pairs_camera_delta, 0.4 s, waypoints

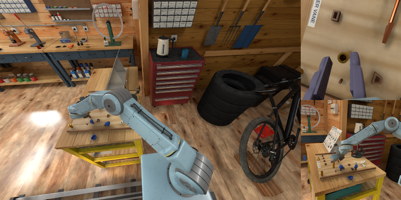R -473 93 758, -29 17 94, 86 -38 34, 31. Base. Camera 708, 0 -67 -74

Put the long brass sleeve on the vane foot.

position x=-5 y=+3 z=+8 rotation rx=+0.1 ry=-0.1 rz=+0.1 | base forward=+0 left=+0 turn_left=+0.0
